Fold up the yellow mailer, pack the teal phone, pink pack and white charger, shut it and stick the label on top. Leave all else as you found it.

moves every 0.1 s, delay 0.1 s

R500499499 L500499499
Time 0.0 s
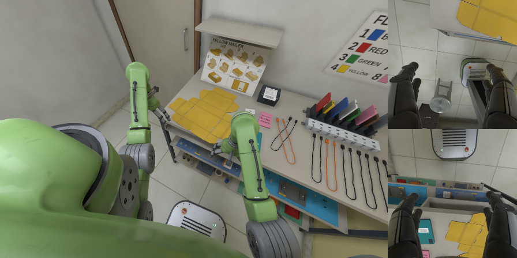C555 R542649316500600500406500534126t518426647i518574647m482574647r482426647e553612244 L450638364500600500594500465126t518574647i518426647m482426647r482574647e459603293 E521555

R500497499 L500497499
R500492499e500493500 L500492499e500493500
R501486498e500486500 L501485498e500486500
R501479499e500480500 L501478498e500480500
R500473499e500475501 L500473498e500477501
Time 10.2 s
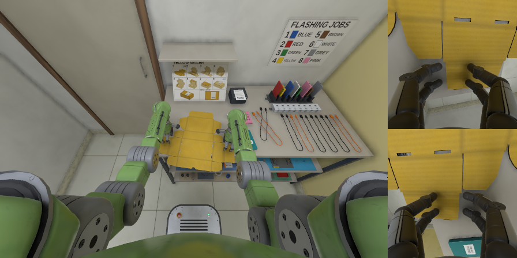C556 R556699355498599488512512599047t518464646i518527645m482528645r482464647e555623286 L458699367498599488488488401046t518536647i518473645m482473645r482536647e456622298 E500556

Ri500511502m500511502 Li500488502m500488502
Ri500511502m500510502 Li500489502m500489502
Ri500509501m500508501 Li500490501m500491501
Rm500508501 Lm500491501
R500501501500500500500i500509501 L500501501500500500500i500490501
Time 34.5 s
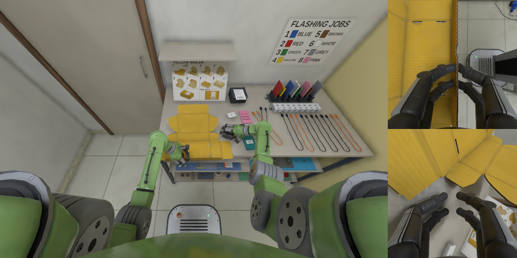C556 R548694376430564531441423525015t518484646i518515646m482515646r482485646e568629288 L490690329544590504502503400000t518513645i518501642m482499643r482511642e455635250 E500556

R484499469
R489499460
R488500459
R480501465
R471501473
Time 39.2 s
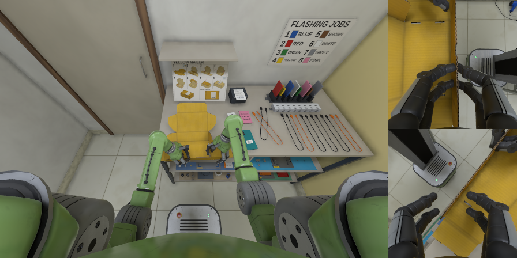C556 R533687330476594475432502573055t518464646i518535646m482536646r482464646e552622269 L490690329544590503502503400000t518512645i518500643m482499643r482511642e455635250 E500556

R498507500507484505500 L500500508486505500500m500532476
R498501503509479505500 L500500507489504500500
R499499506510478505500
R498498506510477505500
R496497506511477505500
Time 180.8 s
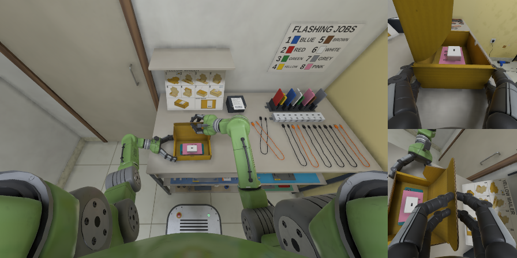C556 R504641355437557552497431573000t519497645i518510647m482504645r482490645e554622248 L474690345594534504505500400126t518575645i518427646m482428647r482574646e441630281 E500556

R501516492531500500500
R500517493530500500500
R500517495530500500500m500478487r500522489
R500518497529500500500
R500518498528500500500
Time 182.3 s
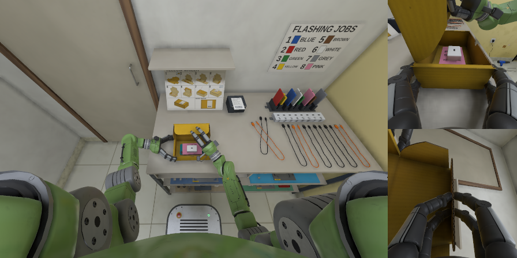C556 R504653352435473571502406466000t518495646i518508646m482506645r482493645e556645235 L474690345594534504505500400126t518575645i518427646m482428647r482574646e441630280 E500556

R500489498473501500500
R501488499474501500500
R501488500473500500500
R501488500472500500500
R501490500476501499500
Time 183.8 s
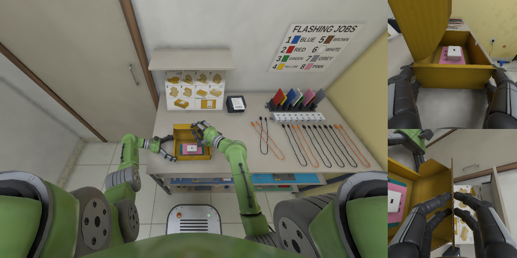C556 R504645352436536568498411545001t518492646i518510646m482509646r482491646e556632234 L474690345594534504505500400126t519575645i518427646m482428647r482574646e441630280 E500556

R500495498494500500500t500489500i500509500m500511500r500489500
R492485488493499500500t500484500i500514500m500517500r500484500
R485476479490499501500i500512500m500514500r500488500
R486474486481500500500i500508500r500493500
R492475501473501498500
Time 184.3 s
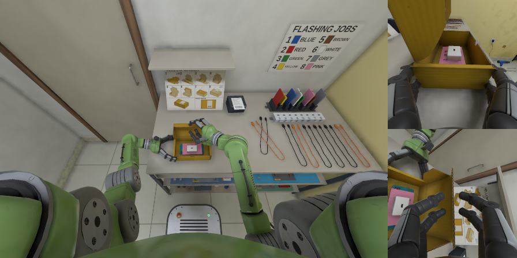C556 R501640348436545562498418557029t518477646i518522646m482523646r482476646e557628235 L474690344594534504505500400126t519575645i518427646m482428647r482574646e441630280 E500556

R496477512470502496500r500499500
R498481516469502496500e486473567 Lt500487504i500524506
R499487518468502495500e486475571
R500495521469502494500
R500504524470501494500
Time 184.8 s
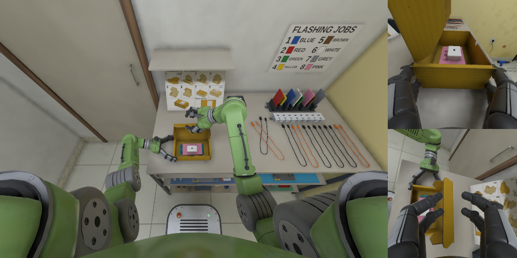C556 R498631352442575532496458591035t518474646i518526646m482526646r482474646e550617265 L474691345594534504504500400126t518575644i518427646m482428647r482575646e441630280 E500556

R500509524472501494500
R500507515482501495500e492478542
R500502505493501498500e496493516
hold
hold
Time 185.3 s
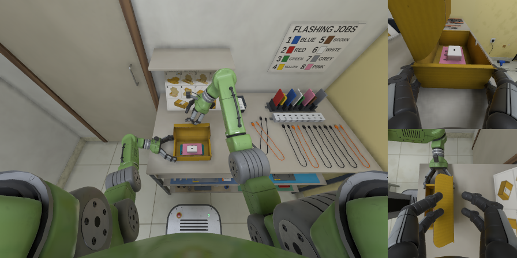C556 R498634361450586500495497600035t518474646i518526646m482526646r482474646e545603288 L474690344594534504504500400126t518575644i518428646m482428647r482575646e441630279 E500556

R501500498
hold
hold
R502501499
hold
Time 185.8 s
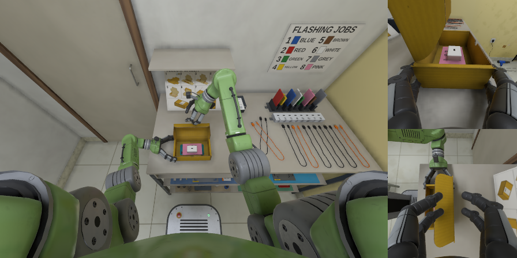C556 R498634361450586501495496600035t518474646i518526646m482526646r482474646e545603288 L474691344594534504505500400126t518575644i518428646m482428647r482575646e441630280 E500556

R501500499
Li500523506m501533506r500463507
hold
R501504499499500500500
R501514500498500500500
R501520495498500498500
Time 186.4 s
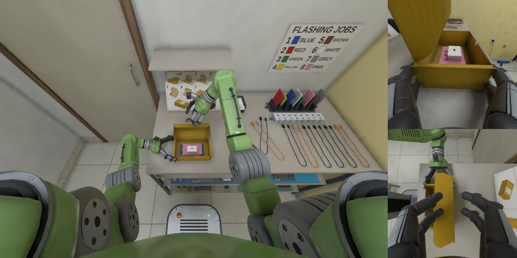C556 R498636361450586500495497600035t518474646i518526646m482526646r482474646e545603288 L474691344594534504505500400126t518575644i518427646m482428647r482575646e441630280 E500556

R500518484500500495500
R499515473502501493500r500500501
R500513470503501493500
R500515471503500492500
R499518475504500492500r500498501
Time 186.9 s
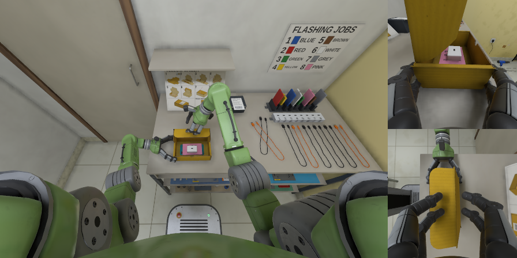C556 R498645351459591502496496600035t518474646i518526646m482526646r482476646e545609280 L474690344594534504504500400126t518575644i518427646m482428647r482575646e441630280 E500556

R499520480505500491500r500497501
R499521484506501491500r500496501
R499522488508501491500
R499522493510501491500r500497501e501519482
R499522495512501493500r500498501
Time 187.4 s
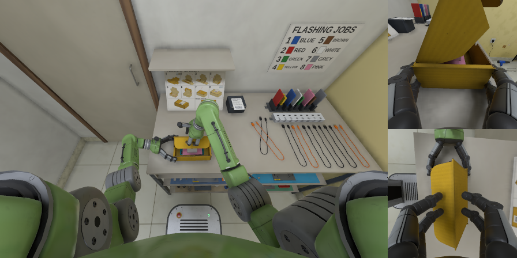C556 R498655343474596514496484599035t518474646i518526646m482526646r482473646e545616267 L474690345594534504505500400126t518575644i518427646m482428647r482575646e441630280 E500556

R500525491513501495500
R501525489512501497500r500502500
R501525489510501499500r500503500
R501523491509500500500m500499500r500504500
R501520492508500500500t500502500i500497499m500497500r500505499 Lt499487504i501522506m501533506r501462507
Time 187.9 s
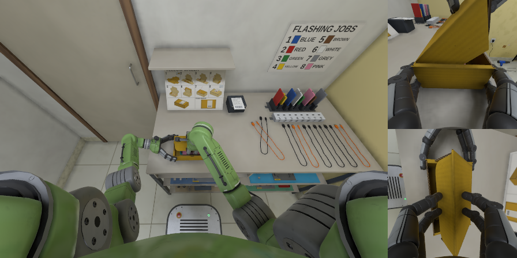C556 R498666339481592534496465594035t518474646i518526646m482527646r482470647e550624255 L474689345594534504505500400126t518575644i518427646m482428647r482575646e441630280 E500556

R501517493506500500500t500506499i500491498m500491499r500511498
R501515491502500500500r500511497
R501513489496500501500i500494498m500491498
R500510486490500501500i500496499m500491498r500507498
R500506487489500500500i500496499
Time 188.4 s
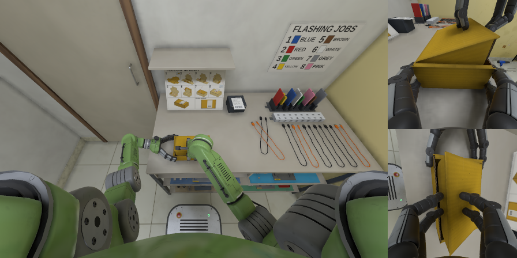C556 R498674334481591536496463593027t518477646i518520645m482528647r482474646e554627248 L474689345594534504505500400126t518575644i518427646m482428647r482574646e441630280 E500556

R500502492493500500500t500501500i500499501m500494499r500503500
Rt500495501i500508502m500503501r500495501
Ri500508502m500504502r500495502
hold
R501501499496500500500m500503501 Lt500491503i500516505m501527506r500468507
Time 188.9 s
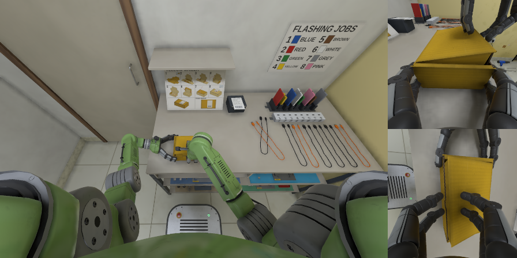C556 R498675331481594528496470595033t518475646i518524646m482525646r482475646e553626249 L474689345594534504505500400126t518575644i518427646m482428647r482574646e441630280 E500556

R501501496489500500500m500502501 Lt500494502i500512504m500522505r500474506
R500502494484500500500 Lt501497502i500510504m500519505r500478506
R500504494482500500500m500499500 Lt501498502i500509504m500516505r500481506
R501506495482500500500 Lt500498501i500508503m500514504r500483505
R501507496482500500500m500497499 Lt500497501i500507503m500512504r500484505
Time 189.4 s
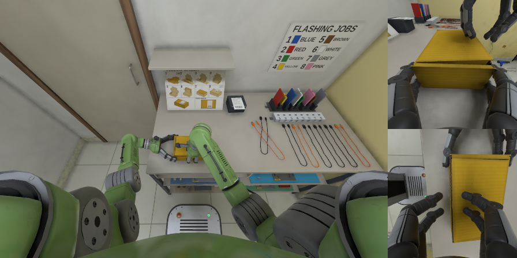C556 R498676328482598506496493600035t518475646i518526647m482530648r482474647e549623256 L474689345594534504505500400126t518578644i518426646m482427647r482575646e441630280 E500556

R500505498485500500500m500496499 Lt500497501i500506503m500511504r500485505
R501502499492500500500 Lm500510503r500486504
Rm500497500 Lt500498501r500487504
Lm500510503
Li500507502m500509503
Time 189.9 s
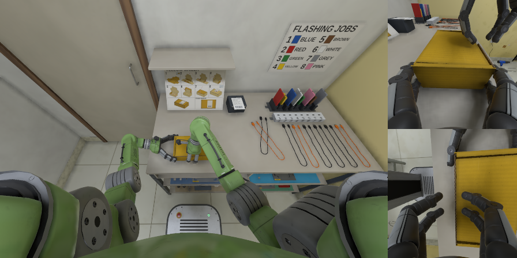C556 R498678327483598489496510599035t518475646i518526647m482526646r482474647e545619265 L474689344594534504505500400126t518578644i518424646m482427647r482575646e441630279 E500556

Rm500498500
Lr500488504
hold
L502500499i500505502
hold
Rm500499500
hold
Lt500498501i500504502m500507503r500490504
L501499499t500499500i500502501m500503501r500496501
Rm500500501 Lt500501500i500500501m500499500r500501500
Li500499500r500501499
Lt500502499i500499500m500498499r500502499
Lt500502499i500499500m500498499r500502499
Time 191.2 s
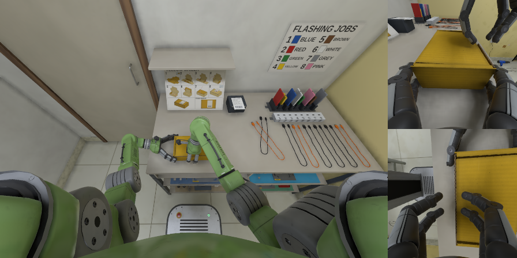C556 R499678327483598489496510599035t518475646i518526647m482525647r482474647e545619265 L474689344594534504505500400126t518580643i518422645m482425646r482577645e441630279 E500556

Rm500501500 Lt500505497i500496497m500495497r500505497
Lt500508495i500491493m500490494r500511493
Lt500507495i500489491m500489493r500511492
Rm500501501 Li500493495r500507495
Lr500502499
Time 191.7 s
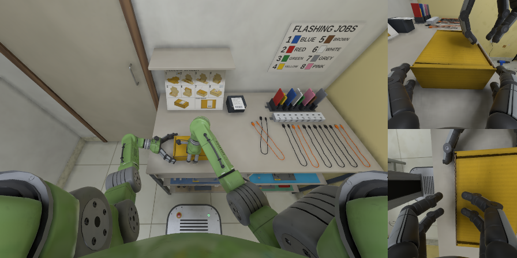C556 R498678327483598489496510599035t518475646i518526647m482525646r482474647e545619265 L474689344594534504504500400126t518588638i518413638m482415640r482588638e441630279 E500556

Rm500502501
Lt500499501i500501501r500499501
hold
L499498499
R500497499 L488493499
R501492499 L476486500
R502485499 L472475500
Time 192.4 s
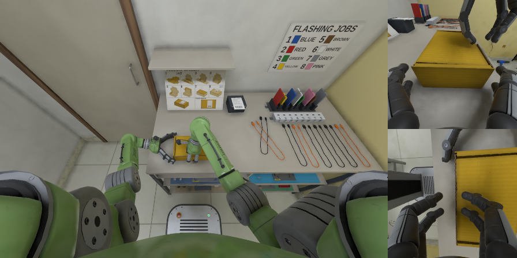C556 R498677327483598489496510599035t518475646i518526647m482526647r482474647e545619265 L472688344594534504505500400126t518588638i518412638m482412638r482588638e440630280 E500556

R503480499m500499500 L476467499500501500500
R505476499e500493502 L486475498
R508476499 L496489498
R506485499
R503494500
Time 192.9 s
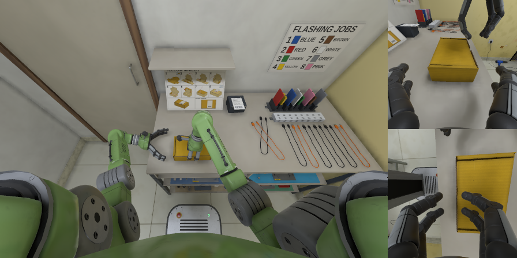C556 R501667327483598490496510599035t518475646i518526647m482526647r482474647e546616265 L462678344594535504504500400126t518588638i518412638m482412638r482588638e437625280 E500556

hold
hold
hold
hold
R501499498
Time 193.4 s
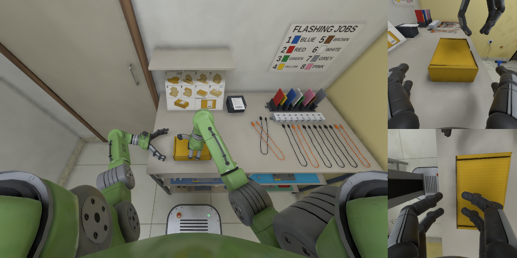C556 R501666327483598489496510599035t518475646i518526647m482526647r482474647e546615265 L462678344594534504504500400126t518588638i518412638m482412638r482588638e437625280 E500556

hold
hold
R520499516504500499500t500502500i500498500m500497499r500503499 Lt500497502i500502502m500504502r500496502
R540498533509500499500t500504500i500495500m500494499r500506499 Lt500491506i500508506m500510506r500491506
R550498541511501499500t500504500r500506500 Lt500487508i500513508m500513508r500487508
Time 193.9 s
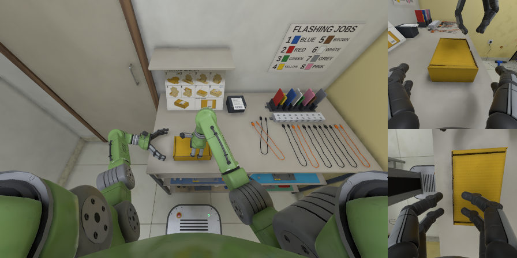C556 R506665332484598493496506600033t518475646i518525647m482525647r482475647e546615265 L462678344594534504504500400126t518586639i518413639m482414639r482586639e437625280 E500556

R550499540511501499500t500504500i500495500m500495500 Lt500488506i500514507m500512507r500488507
R550499540513501499500t500504500i500495500m500496500r500504500 Lt500491503i500514504m500512504r500487504
R550499540514501498500t500500501i500499500m500499500r500501500 Lt500493501i500512502m500512502r500488502
R550498541517501497500t500508498i500487496m500488496r500513496 Li500511500m500512500r500489500
R549498540519501497500t500502500i500498500m500498500r500502500 Lt500497500i500512500m500511500r500489500
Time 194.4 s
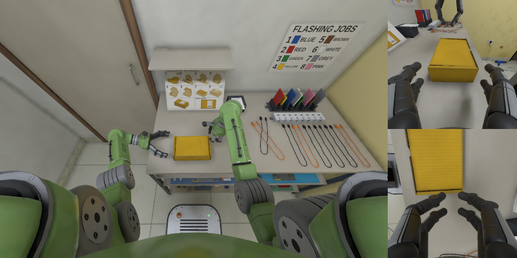C556 R532665355484598515497484599022t518480647i518519647m482519646r482481647e550620270 L462678344594535504504500400120t518570647i518433647m482433647r482567647e437625279 E500556

R548498539522501497500t500507498i500490497m500491498r500509497 Lt500495500i500511500m500510500r500489500
R548498540524502497500t500498501i500504502m500504502r500496502 Lt500490500i500512500m500511500r500488500
R549498540526502497500 Lt500490500i500512500m500511500r500489500
R549499540528502496500 Lt500490500i500511500m500511500r500489500
R548499540530502496500 Lt500491500i500512500m500511500r500488500
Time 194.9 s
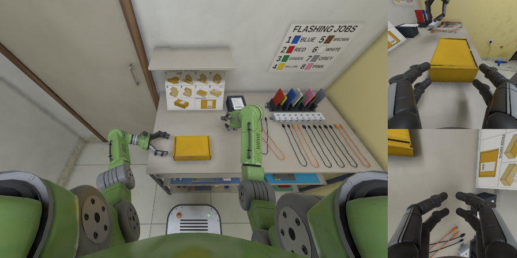C556 R557664379488584553498447585016t518483646i518515646m482515646r482485646e556627271 L462678344594535504504500400091t518558647i518451647m482450647r482550647e437625279 E500556

R548499540530502496500 Lt500491500i500512500m500511500r500488500
R548498540530502497500 Lt500491500i500512500m500511500r500488500
R545499537528502497500 Lt500491500i500512500m500512500r500488500
R530500522518502497500 Lt500490500i500511500m500512500r500488500
R512499506 Lt500491500i500505500m500505500r500495500
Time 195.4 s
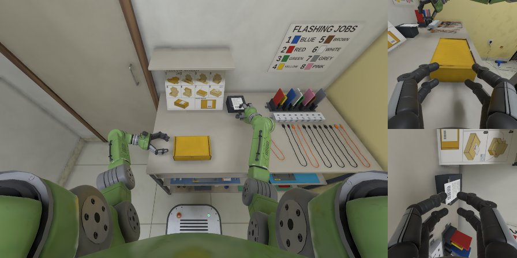C556 R580663401493550586497413550018t518483647i518517647m482517646r482484647e561634273 L462678344594535504504500400059t518544647i518468647m482466647r482533647e437625279 E500556

R502498499 Lt500488500i500504500m500506500r500495500
Lt500488500
Lt500497499i500507498m500507498r500493498
Lt500487496i500521493m500522493r500479493
R500500500 Lt500498500i500501500m500501500r500499500
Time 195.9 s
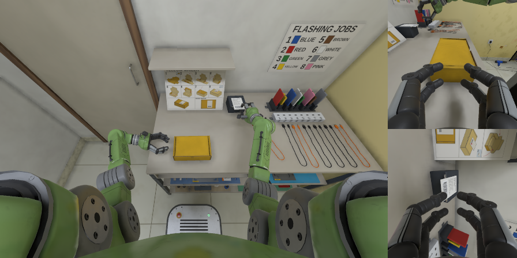C556 R582663402494547588497412547018t518483647i518517647m482517646r482484647e562635273 L462678344594535504504500400038t518530646i518476646m482476646r482524646e437625280 E500556

R500500500 Lt500489498i500509498m500510498r500491498
Lt500502502i500489503m500489503r500511503
hold
hold
hold
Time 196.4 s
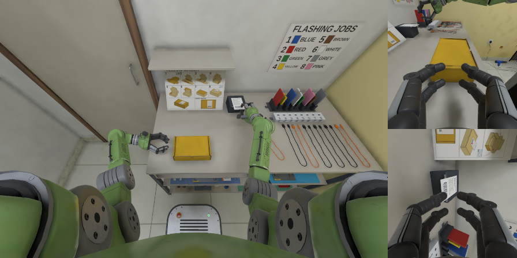C556 R581663402494547588497412547018t518483647i518517647m482517646r482484647e562635273 L462678344594535504504500400032t518525647i518477646m482477646r482523646e437625279 E500556

R499515502508500501500
R498529505514499501500
R500533504515500501500
R501527504514500501500
R501524506513501500500
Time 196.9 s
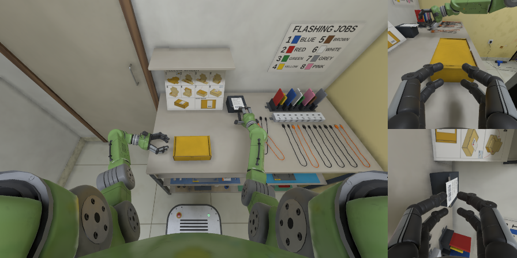C556 R581674405492531595498405531018t518483647i518517647m482517646r482483647e562639273 L462678344594535504504500400035t518526647i518475646m482475646r482525646e437625279 E500556

R501517513510501500500
R500510518507501500500
R500503519
R499501515501500500500
R499499513
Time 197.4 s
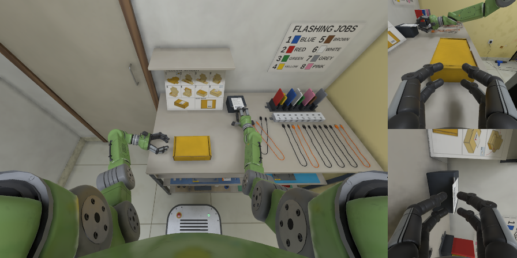C556 R581680413493517598499401517018t518483647i518517647m482517646r482483647e564639282 L462678344594535504504500400035t518526647i518475646m482475646r482525646e437625279 E500556

R499499510
R499498506
hold
hold
hold
hold
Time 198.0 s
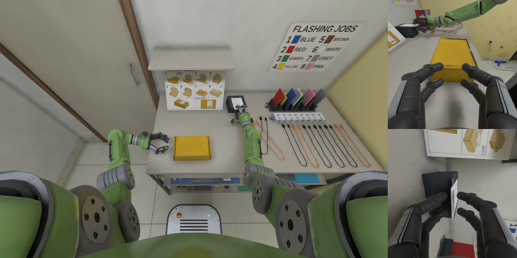C556 R580680417493517598499402517018t518483647i518517647m482517646r482483647e565636288 L462678344594535504504500400035t518526647i518475646m482475646r482525646e437625279 E500556

hold
R500498499
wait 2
Rt500501500i500498500m500499500r500502500
Rt500505500i500495500m500495500r500505500
Ri500495500r500506500
Rt500505500i500494500m500495500r500506500
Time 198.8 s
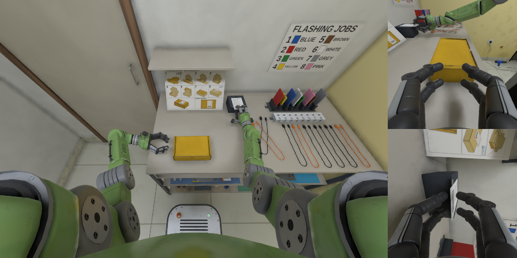C556 R580680417493517598499402517012t518486647i518514647m482515647r482486647e565636288 L462678344594535504504500400035t518526647i518475646m482475646r482525646e437625279 E500556

Rt500505500i500494500m500495500r500506500
Rt500505500i500494500m500495500r500506500
Rt500505500i500494500m500495500r500506500
Rt500505500m500495500
Rt500502499i500495498m500496498r500505498
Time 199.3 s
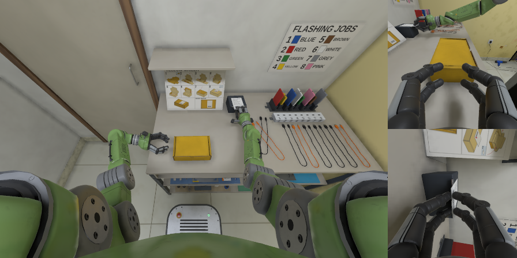C556 R580680417493517598499402517000t518493647i518507648m482508647r482493647e565636288 L462678344594535504504500400035t518526647i518475646m482475646r482525646e437625279 E500556

Rt500506497i500488494m500489495r500512494
Rt500511494i500481490m500483491r500518490
R500497499t500512494i500481490m500483491r500519490
R500492498t500511494i500482490
R500486498
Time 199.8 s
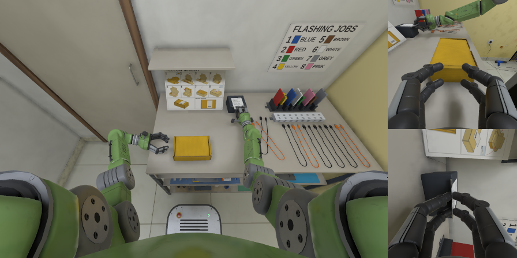C556 R580679417493517598499402517000t518494646i518506647m482506646r482495647e565636287 L462678344594535504504500400035t518526647i518475646m482475646r482525646e437625279 E500556

R501481497
R500474496i500483491r500517491
R500468495499500500500
R500464494498500500500
R501464494498500500500
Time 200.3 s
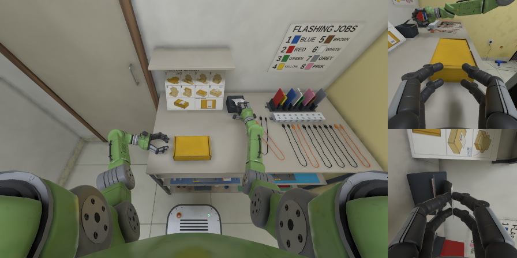C556 R580667416493519598499402519000t518494646i518505646m482506646r482495646e564638282 L462678344594535504504500400035t518526647i518475646m482475646r482525646e437625279 E500556

R501474495
hold
R500497499500500500500
hold
hold
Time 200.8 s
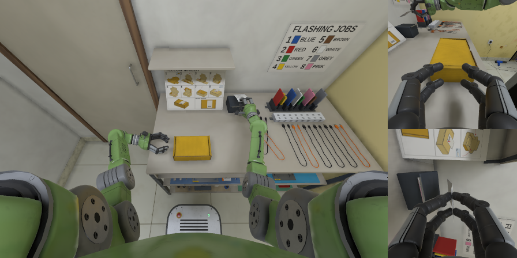C556 R581658415493521598499402520000t518494646i518505646m482506646r482495646e563637279 L462678344594535504504500400035t518526647i518475646m482475646r482525646e437625279 E500556

hold
hold
R479497480494500500500e490505481 L499494509502499510500
R458495462489500500500e480505462 L499490520503498519500
R451492455488501500500 L499487524503497523500
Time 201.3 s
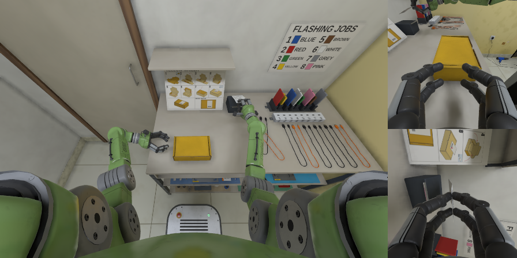C556 R574659409493527596498404526000t518494646i518505646m482506646r482495646e561638275 L461677347590543505505502400035t518526647i518475646m482475646r482525646e437625278 E500556

R449492456489501500500 L499488524504497524500
R447495460491501500500 L500489524504497524500e512502502
R444497465494500500500 L500488526504497524500
R442500469497500500500 L500489526504497524500
R440502471500500500500 L500488526504497523500
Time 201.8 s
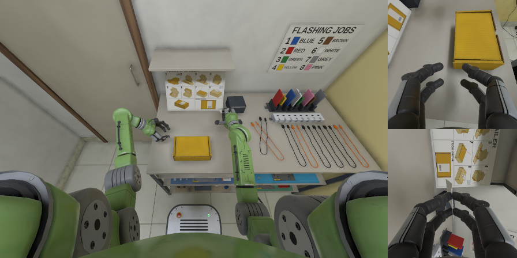C556 R547657388495542591498409542000t518494646i518505646m482506646r482495646e554640255 L460673362563577512507510401035t518526647i518475646m482475646r482525646e444624280 E500556

R440503470503500500500 L501488525504497523500
R441503467505500500500 L501488524504497524500
R443504464506500501500 L501489523504497524500
R444506462507500501500 L501489524504497524500
R445507463508500500500 L501490525503497524500
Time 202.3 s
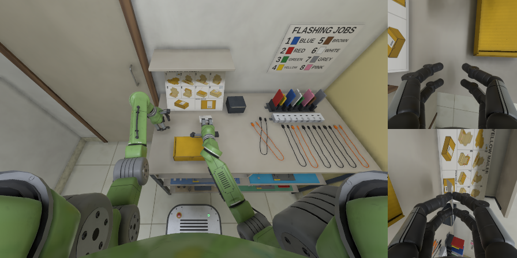C556 R516660369497536593499407536000t518494646i518505646m482506646r482495646e556641244 L459668376524595519506518402035t518526647i518475646m482475646r482525646e450620287 E500556

R449506466508500500500 L501491523503498522500
R468503478 L500494514502499514500
R488501492 L500498504
L500500498501500501500
R500499499500499501500
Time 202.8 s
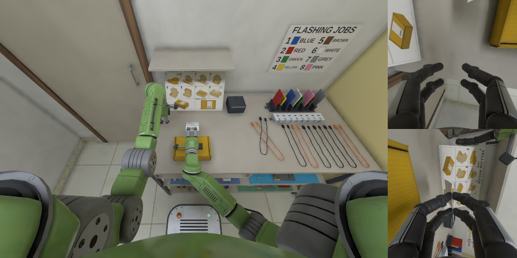C556 R499661358497527596499404527000t518494646i518505646m482506646r482495646e557643244 L458665384499598522503522403035t518526647i518475646m482475646r482525646e456616293 E500556

hold
hold
Ri500484492
hold
R500501500
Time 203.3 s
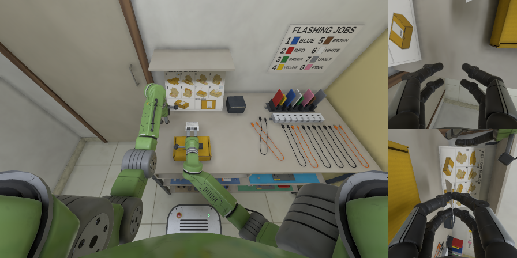C556 R499661358496527596499404527000t518494646i518505646m482506646r482495646e558642244 L458665384499597523503523403035t518526647i518475646m482475646r482525646e456617293 E500556

hold
R501500499
L500499499
hold
R500500499
B496500500
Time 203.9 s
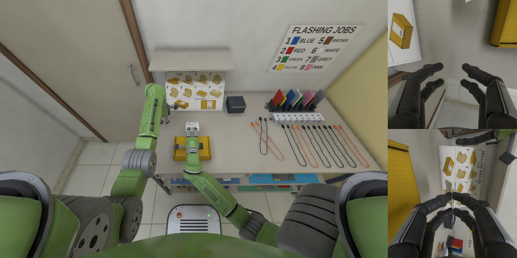C556 R499662358496527596499404527000t518494646i518505646m482506646r482495646e558643244 L458665384499597523503523403035t518526647i518475646m482475646r482525646e456617293 E500556

B484497500
B468493500
B456491500
B452490500
B457491500
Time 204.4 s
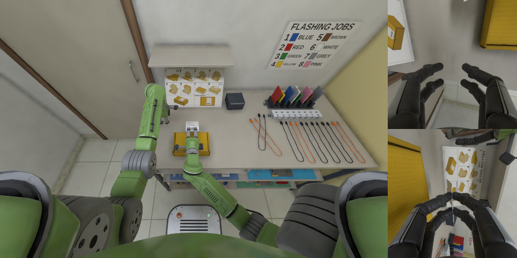C556 R500662356496528596499404528000t518494646i518505646m482506646r482495646e559642240 L458666381499598522503522402035t518526647i518475646m482475646r482525646e457617289 E500556

B468493500
B485497500
hold
hold
hold
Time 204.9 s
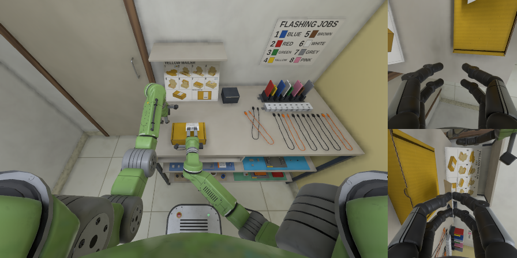C555 R499661360496527596500404527000t518494646i518505646m482506646r482495646e556643248 L457665386499597523503523403035t518526647i518475646m482475646r482525646e456617297 E500556

hold
hold
hold
hold
hold
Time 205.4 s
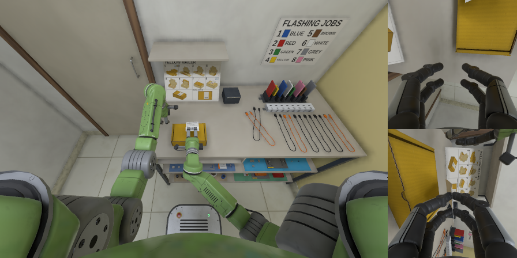C556 R499661358496527596499404527000t518494646i518505646m482506646r482495646e558643245 L458665383499597523503523403035t518526647i518475646m482475646r482525646e456617294 E500556

hold
hold
R500501498 L500500498
R500502496e500504500 L501502496e500505500
R501503497e500506500 L501503497
